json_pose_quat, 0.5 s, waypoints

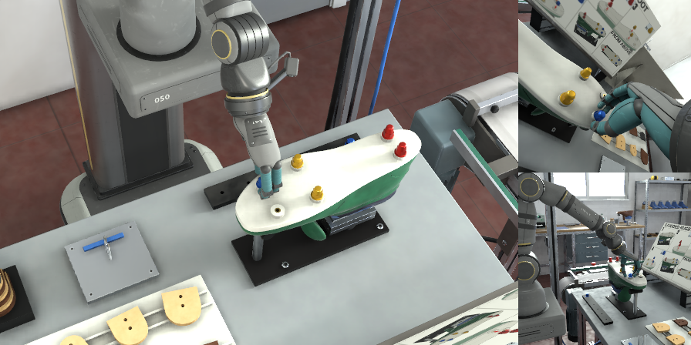R 473 0 190, -1 0 -100, 99 -17 -1, 25, tips 13 21 105, 20 58 105, 6 58 106. Base. Camera 1104 -370 1223, -51 29 -81, 44 90 5
{"arm": {"position": [0.473, 0.000, 0.190], "rotation": [0.003, -0.764, -0.645, 0.003], "gripper": 0.025, "thumb": [0.013, 0.021, 0.105], "index": [0.020, 0.058, 0.105], "middle": [0.006, 0.058, 0.106]}, "base": [0.000, 0.000, 0.000]}

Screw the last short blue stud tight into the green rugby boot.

{"arm": {"position": [0.474, -0.001, 0.190], "rotation": [0.002, -0.534, -0.845, 0.002], "index": [0.019, 0.057, 0.105], "middle": [0.005, 0.059, 0.106]}}
